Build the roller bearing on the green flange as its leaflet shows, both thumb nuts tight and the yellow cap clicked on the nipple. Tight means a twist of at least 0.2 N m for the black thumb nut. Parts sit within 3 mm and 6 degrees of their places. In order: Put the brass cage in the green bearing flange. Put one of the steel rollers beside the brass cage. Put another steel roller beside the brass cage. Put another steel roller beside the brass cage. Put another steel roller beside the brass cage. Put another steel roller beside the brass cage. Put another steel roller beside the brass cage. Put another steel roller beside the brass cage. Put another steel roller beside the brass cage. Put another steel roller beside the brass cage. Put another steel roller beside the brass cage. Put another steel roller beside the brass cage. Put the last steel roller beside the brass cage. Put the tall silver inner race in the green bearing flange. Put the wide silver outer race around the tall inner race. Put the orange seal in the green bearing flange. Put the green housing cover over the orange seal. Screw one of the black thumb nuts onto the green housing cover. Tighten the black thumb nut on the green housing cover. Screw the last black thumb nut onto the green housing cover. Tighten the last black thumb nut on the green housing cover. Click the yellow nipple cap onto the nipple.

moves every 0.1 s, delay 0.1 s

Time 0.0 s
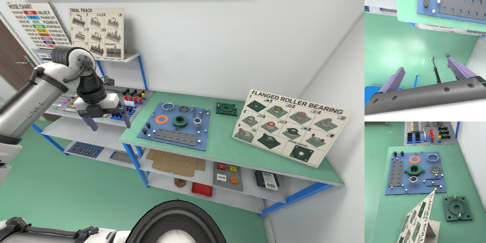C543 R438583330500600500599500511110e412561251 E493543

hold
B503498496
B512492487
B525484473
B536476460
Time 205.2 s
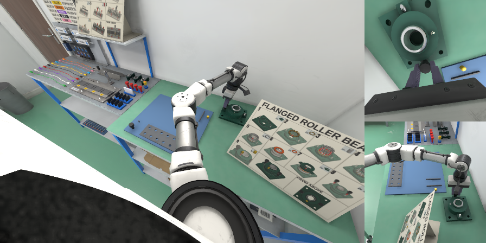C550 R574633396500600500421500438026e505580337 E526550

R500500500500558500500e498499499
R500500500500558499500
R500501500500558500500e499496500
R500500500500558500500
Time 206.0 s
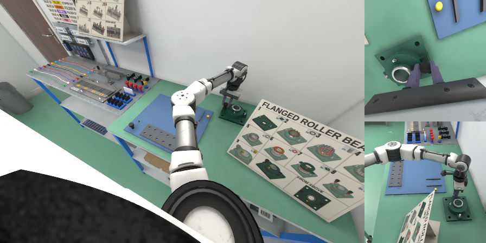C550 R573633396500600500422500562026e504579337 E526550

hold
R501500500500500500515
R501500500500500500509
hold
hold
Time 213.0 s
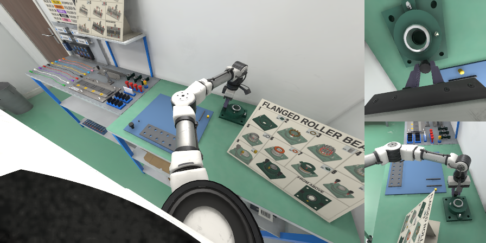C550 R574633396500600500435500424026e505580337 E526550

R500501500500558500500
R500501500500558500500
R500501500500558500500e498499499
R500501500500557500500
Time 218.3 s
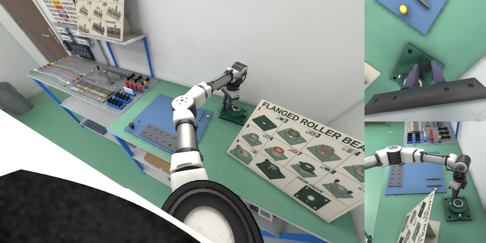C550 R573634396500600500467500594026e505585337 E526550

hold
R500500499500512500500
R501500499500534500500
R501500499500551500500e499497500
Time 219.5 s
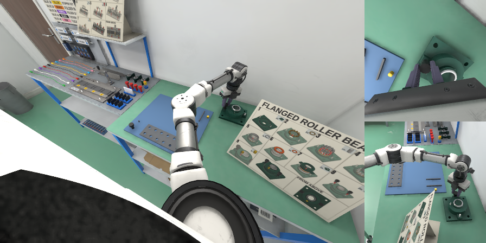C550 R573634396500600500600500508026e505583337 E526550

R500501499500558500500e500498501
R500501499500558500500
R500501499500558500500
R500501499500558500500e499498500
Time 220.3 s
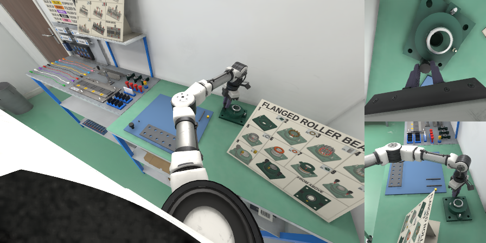C550 R574634396500600500491500400026e505581337 E526550

R500501499500558500500e499499500
R500501499500559500500
R500501499500559500500e499498500
R500501499500558500500
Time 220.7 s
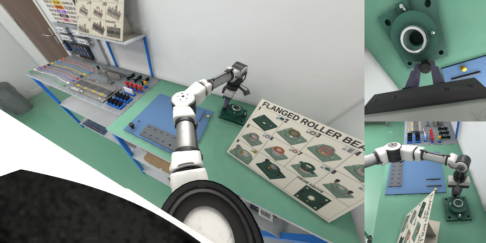C550 R574634396500600500428500431026e505580337 E526550

R500501499500558500500e499498500
R500501500500558500500
R500501500500558500500e498497499
R500501500500558500500
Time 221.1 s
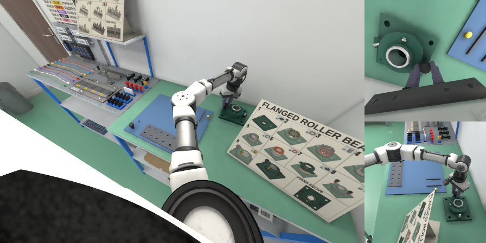C550 R574634396500600500400500505026e505580337 E526550

R500501500500558500500
R500501500500545500500
R500501499500523500500
R500501499500507500500
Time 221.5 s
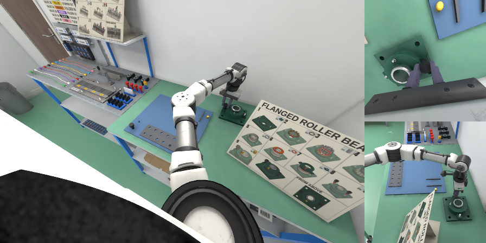C550 R573635396500600500421500562026e504581337 E526550

hold
hold
R500500500
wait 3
R500500500500500500515
R500500500500500500509
hold
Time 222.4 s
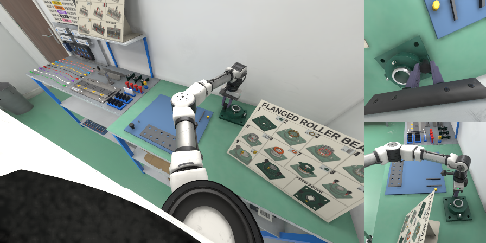C550 R573634396500600500422500563032e504581337 E526550

hold
R500500500500491500500
R500500500500471500500
R500501500500454500500e500502500
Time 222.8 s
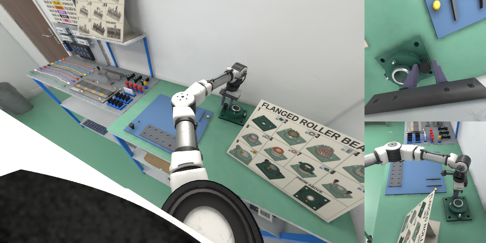C550 R573635396500600500412500548035e505581337 E526550

R500501500500446500500
R500500500500444500500
R500499500500444500500e500500500
R500500500500445500500
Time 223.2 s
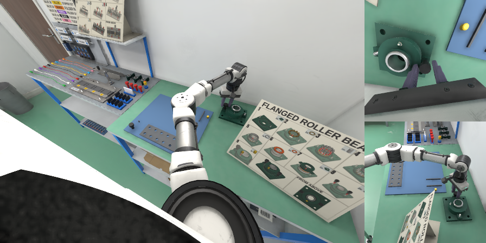C550 R573634396500600500402500482035e505582337 E526550

R500500500500445500500
R500501499500445500500e499501500
R500500500500444500500
R500499500500444500500
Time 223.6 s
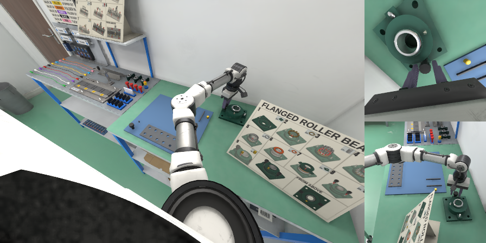C550 R573634396500600500451500413035e504582337 E526550

R500500500500445500500e501503500
R500500500500445500500
R500500500500444500500e502501501
R500501500499444500500
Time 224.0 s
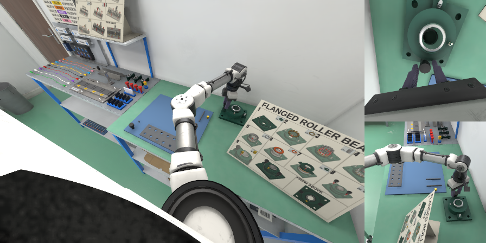C550 R573635396500600500528500404035e504584337 E526550

R500500500500445500500
R500500500500445500500e500501500
R500500500500445500500
R500500500500444500500
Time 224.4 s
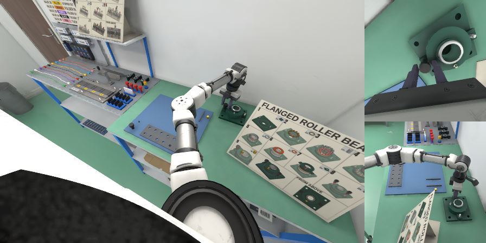C550 R573635396500600500588500452035e505585337 E526550

R501501499500444500500e501503500
R500500500500445500500
R500499500500445500500
R500500500500445499500e502504501
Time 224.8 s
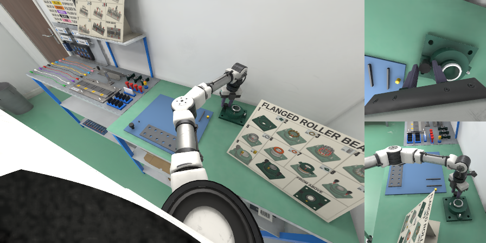C550 R573634396500600500596500529035e505587337 E526550

R500501500500444499500
R500500500500452500500
R500500500500473500500
hold
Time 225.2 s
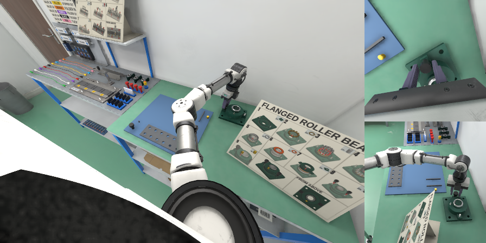C550 R574635396500600500562500579035e506588336 E526550

R499500500500499500500
R500500500500500500484
hold
hold
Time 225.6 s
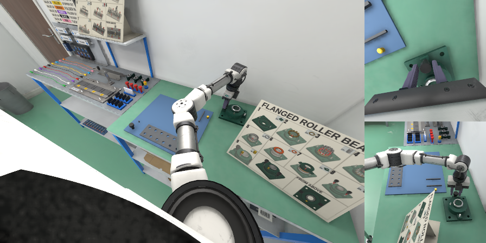C550 R573635396500600500560500580031e505589336 E526550

hold
hold
hold
R500500499499508500500
R500500499499529500500e500494501
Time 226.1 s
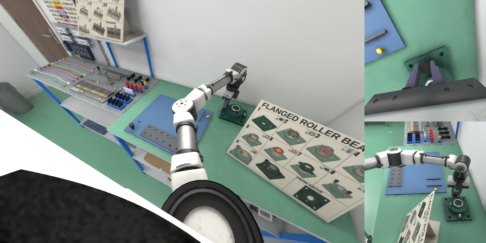C550 R574635396500600501560500580026e506589336 E526550

R500500499500547500500
R500500499500554500500
R500500500500555500500e500494501
R500500500500556500500
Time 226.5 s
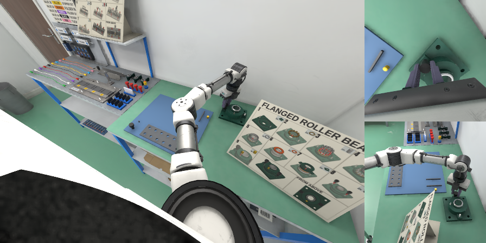C550 R574635396500600500598500518026e505586337 E526550

R500500500500556500500
R500500500500555500500
R500500500500555500500e499495500
R500500500500556500500
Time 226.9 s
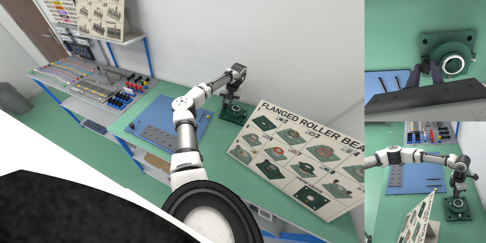C550 R573635396500600500582500443026e505585337 E526550

R500500500501556500500
R500500499501555500500e499497501
R500500499501555500500
R500500499501556500500
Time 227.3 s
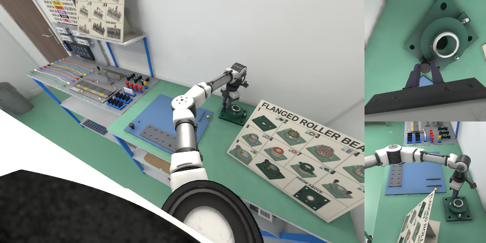C550 R573635396500600500518500402026e505584337 E526550

R501500499501556500500e500497501
R500500500500498500500
hold
hold
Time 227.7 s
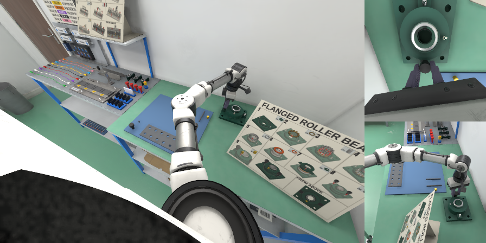C550 R574635396500600500496500400026e505584337 E526550

hold
hold
R499500500500503500500
R499500500500507500500
R499500500500507500500
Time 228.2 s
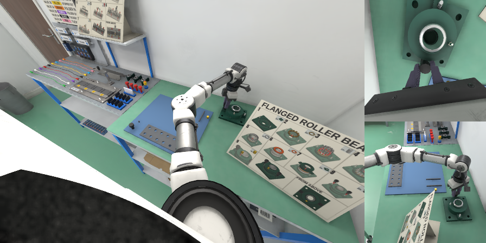C550 R573635396500600500497500400026e505584337 E526550

R499500500500504500504
hold
hold
hold
hold
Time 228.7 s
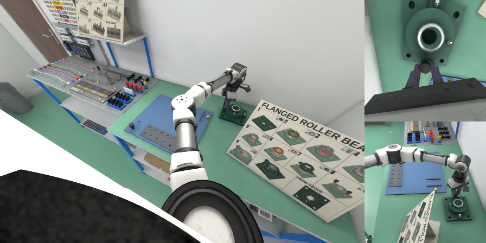C550 R573635396500600500493500400026e505584337 E526550

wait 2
R499500500500505500500
R499500500500509500500
R500500500500508500500
hold
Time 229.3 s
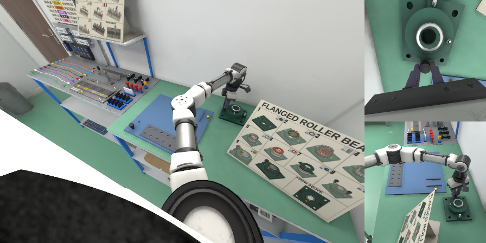C550 R573635396500600500486500401026e504584337 E526550

hold
R500500500500502500514
R500500500500502500509
hold
hold
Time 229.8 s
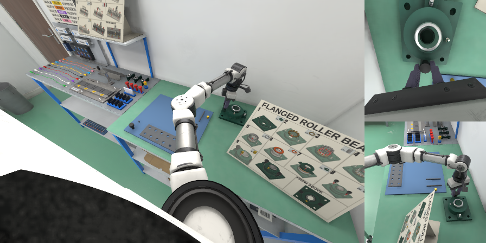C550 R573635396500600500485500401030e505584337 E526550

hold
hold
R500498500
R500492500
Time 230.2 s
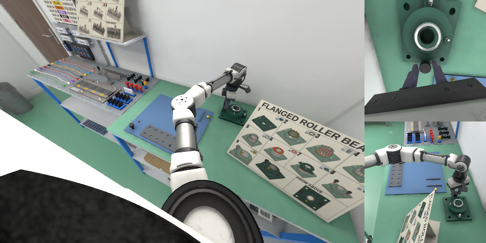C550 R573635396500600500484500401035e505584337 E526550

R498484499500499501500
R492479498500497501500
R482478496500494500500
R466486492500490500500e465495496
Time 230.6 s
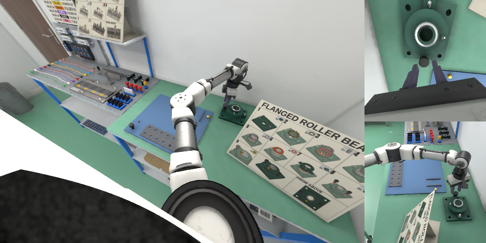C550 R568626395500600500490500401035e501581337 E526550

R453494489500486500505e452498492
R446499487500483500500
R445501486499482500500
R444502486499482500500
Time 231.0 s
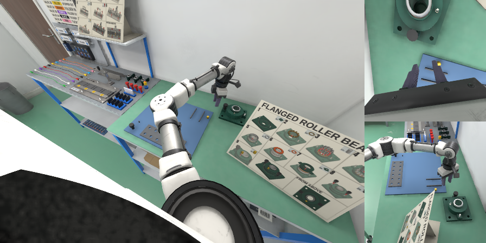C550 R549626390500600501510501401040e481582332 E526550

R444502486499483500500
R444502486499483500500e456505478
R445502487499482500500e457501475
R445502487500482500500e458491473
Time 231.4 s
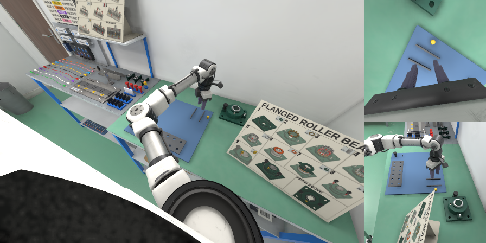C550 R524627384500600500538500407040e462585323 E526550

R445501486500483500500e459491470
R444501486500483500500e463494470
R445502486499483500500
R445502487499483501500
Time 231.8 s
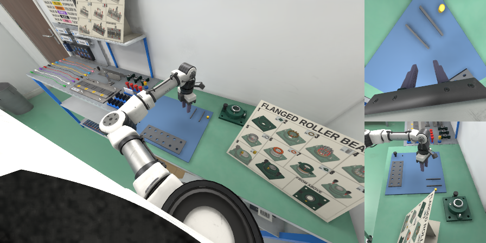C550 R504627379500600500557500418040e446582310 E526550

R445502487499483500500
R444502487500482500500e475502468
R444501487500482500500e476501466
R445501486500483501500e479501467
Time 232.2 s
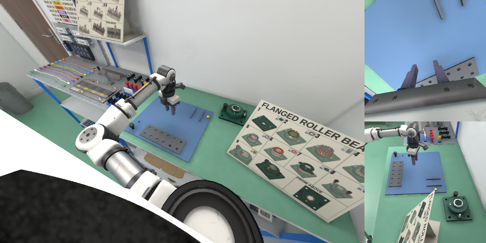C550 R478628373500600500578500437040e435584297 E526550

R445502486500483500500e482503469
R445502487500483500500e484501470
R444502487500483500500e486501471
R445502486500483501500e488500473
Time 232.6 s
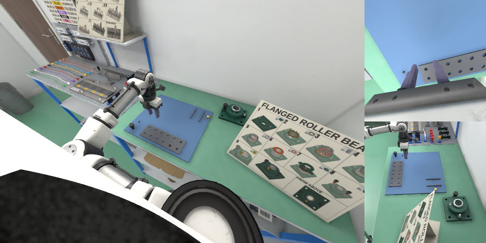C550 R455629368500600500590500457040e428585284 E526550

R445502486500482501500e490501475
R447503487500483500500e492500479
R450503488500484500500e494501482
R463505491500488500500e496501488
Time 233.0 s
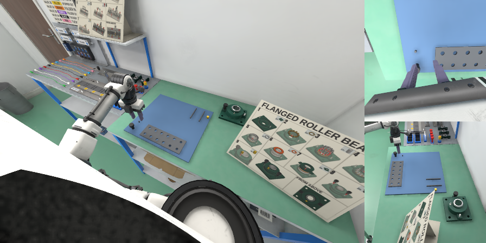C550 R434630363500600500598500480040e424586274 E526550

R477506494500493500500
R490505497
R497502499500499501500
hold
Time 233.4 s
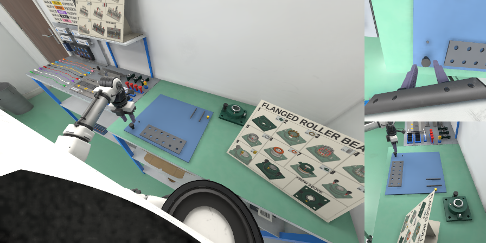C550 R430632361500600500599500484040e424586272 E526550

hold
hold
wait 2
R500504499
R500509498
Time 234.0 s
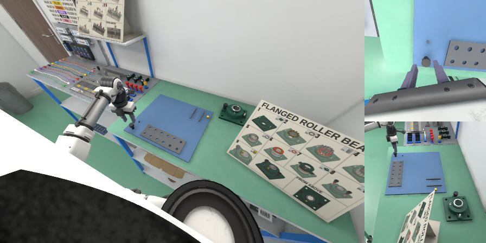C550 R430632361499600500599501484040e424586272 E526550

R500516498
R500519498
R500518498
R500513499
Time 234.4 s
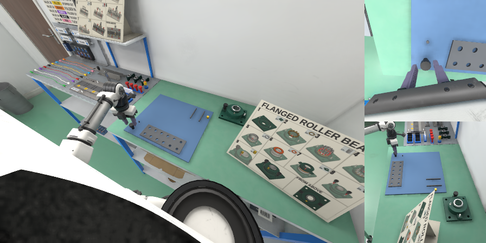C550 R430639360499600500599501484040e424590270 E526550

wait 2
R500500500
hold
R500500500500500499479
hold
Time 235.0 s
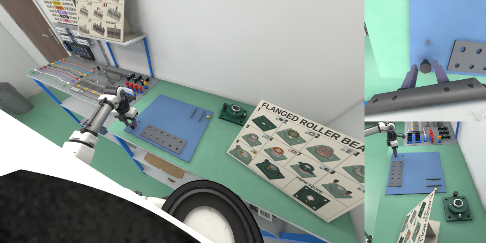C550 R430641360499600500599501484040e424591270 E526550

hold
hold
hold
hold
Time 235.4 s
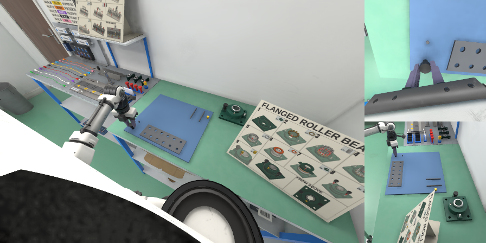C550 R430641360500600500599500484026e424591270 E526550

hold
R500500500500500500492
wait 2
R500492500
R502483500
R511477502500497500500
R523477503500493500500
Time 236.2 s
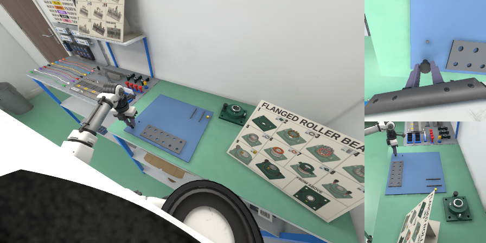C550 R431635361500600500599500486026e424589271 E526550

R539483505499488500500
R551490507500484500500e503492515
R557496508500483500500e504486518
R557497507500482500500e506489520
